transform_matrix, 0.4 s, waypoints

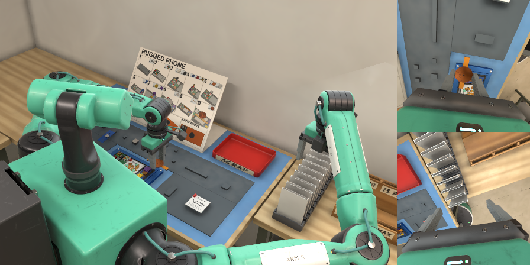R 649 -246 237, 0 0 -100, 0 -100 0, 110. L 454 231 65, -1 1 -100, -98 -18 1, 41. Base. Camera -246 -593 996, 59 54 -60, 70 -72 5
right matrix: 1.000 0.000 -0.002 0.649 0.000 -1.000 -0.001 -0.246 -0.002 0.001 -1.000 0.237; gripper: 0.110
left matrix: 0.183 -0.983 -0.008 0.454 -0.983 -0.183 0.007 0.231 -0.009 0.007 -1.000 0.065; gripper: 0.041
base: 0.000 0.000 0.000

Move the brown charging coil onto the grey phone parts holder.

right matrix: 1.000 0.000 -0.002 0.648 0.000 -1.000 -0.001 -0.247 -0.002 0.001 -1.000 0.237
left matrix: 0.184 -0.983 -0.003 0.504 -0.983 -0.184 0.002 0.152 -0.002 0.002 -1.000 0.046; gripper: 0.035
